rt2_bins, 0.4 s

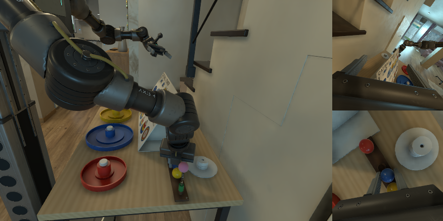R 568 -240 28, 12 32 -94, 94 -34 0, 34. L 554 332 362, 33 -92 -23, -89 -38 24, 110. Camera 439 -721 459, 14 91 -40, 99 -13 6

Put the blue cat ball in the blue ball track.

0 126 129 135 128 128 128 254 128 128 128 128 128 128 0
